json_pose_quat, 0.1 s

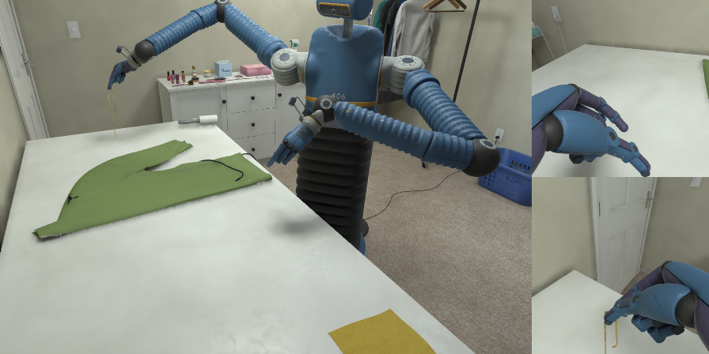R 261 -1020 287, 52 -34 -78, -54 -84 0, 0, tips 17 47 142, 14 54 144, 6 36 67, -9 36 57. L 590 -132 193, 0 -61 -79, -100 0 0, 26, tips 16 -12 144, 15 -71 142, 6 -34 81, -9 -31 70. Camera 1633 191 682, -85 -28 -45, -32 95 1
{"right": {"position": [0.261, -1.020, 0.287], "rotation": [0.093, 0.906, -0.267, 0.316], "gripper": 0.000, "thumb": [0.017, 0.047, 0.142], "index": [0.014, 0.054, 0.144], "middle": [0.006, 0.036, 0.067], "ring": [-0.009, 0.036, 0.057]}, "left": {"position": [0.590, -0.132, 0.193], "rotation": [0.228, 0.670, -0.668, 0.230], "gripper": 0.026, "thumb": [0.016, -0.012, 0.144], "index": [0.015, -0.071, 0.142], "middle": [0.006, -0.034, 0.081], "ring": [-0.009, -0.031, 0.070]}}

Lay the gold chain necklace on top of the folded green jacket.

{"right": {"position": [0.300, -0.992, 0.297], "rotation": [0.091, 0.908, -0.258, 0.318], "thumb": [0.020, 0.090, 0.126], "index": [0.024, 0.007, 0.113], "middle": [0.006, 0.037, 0.066], "ring": [-0.009, 0.035, 0.057]}, "left": {"gripper": 0.027, "thumb": [0.015, -0.011, 0.143], "middle": [0.007, -0.035, 0.081], "ring": [-0.009, -0.031, 0.071]}}
